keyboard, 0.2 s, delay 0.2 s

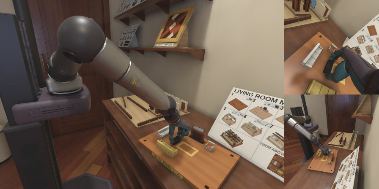R 174 414 568, 1 100 -1, 76 0 65, 45, tips 16 16 124, 24 76 125, 7 76 125, -10 43 56, -22 42 51. Base. Camera 460, 1 32 95, 100 -2 0

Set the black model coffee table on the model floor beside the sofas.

> r1 z5 thumb 0 -8 0 index 0 5 0 middle 0 5 0
